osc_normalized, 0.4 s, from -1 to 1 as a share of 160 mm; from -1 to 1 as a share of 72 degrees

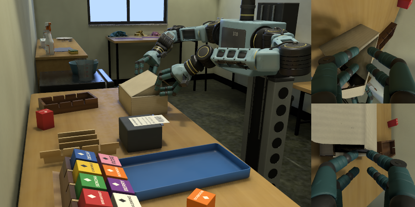R 504 -129 915, 67 43 -60, 66 0 75, 13, tips 19 -16 131, 19 13 131, -19 15 131, -19 -15 131. L 503 129 914, 67 -44 -60, 67 1 74, 14, tips 19 15 131, 19 -15 131, -19 -16 132, -19 14 131. Base. Camera 915 1275 1234, -31 -90 -30, -95 32 1

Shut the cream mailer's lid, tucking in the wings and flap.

[-0.025, -0.117, 0.029, 0.000, 0.000, 0.000, 0.01, -0.005, -0.129, -0.003, 0.000, 0.142, 0.002, 0.000, 0.083, -0.001, 0.000, -0.083, -0.001, -0.026, 0.118, 0.029, 0.000, 0.000, 0.000, 0.54, 0.000, 0.033, 0.000, 0.000, -0.038, 0.000, 0.000, -0.052, -0.005, 0.000, 0.064, 0.001, 0.000, 0.000, 0.000]
